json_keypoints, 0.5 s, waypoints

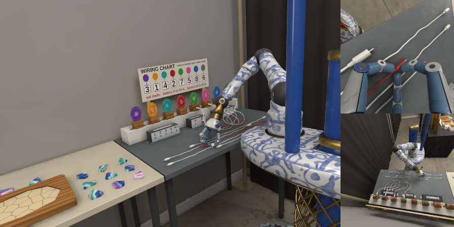R 402 168 827, -1 55 -83, 87 41 27, 14, tips 0 -15 132, 14 8 132, -12 8 132. Base. Camera -491 943 1347, 81 -52 -26, -56 -82 -11
{"arm": {"points": [403.5, 101.9, 927.0, 387.6, 161.1, 822.5, 417.4, 175.3, 831.6], "thumb": [0.0, -14.8, 132.0], "index": [14.0, 7.8, 132.3], "middle": [-12.4, 7.7, 131.6]}, "base": [0.0, 0.0, 0.000]}

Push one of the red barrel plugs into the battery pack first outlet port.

{"arm": {"points": [403.7, 101.6, 920.0, 394.2, 164.0, 817.4, 411.6, 172.2, 822.8], "thumb": [0.0, -8.7, 132.9], "index": [7.6, 5.1, 132.7], "middle": [-8.5, 5.0, 132.4]}}
